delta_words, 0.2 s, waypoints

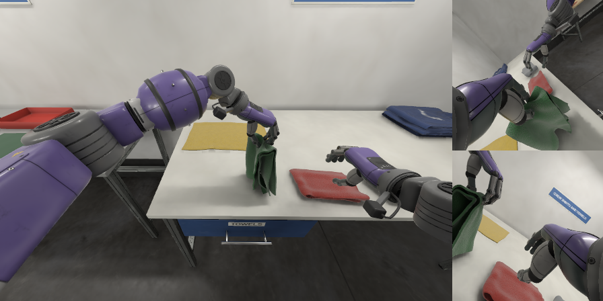R 311 322 295, 0 87 50, 0 -50 87, 46, tips 15 17 124, 21 78 125, 4 77 125, -13 77 122. L 112 288 374, 16 99 3, -99 16 1, 11, tips 17 -38 122, 21 -64 125, 4 -64 125, -13 -62 121. Base. Head 0 40. Camera 1287, 0 65 76, 100 0 0

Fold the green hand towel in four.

R right 0 open 1t500500500i500499500m500500500r500499500 L left 19 down 12 tipright 1 close 11t500484493i499511497m499504499r500500500 B500500500
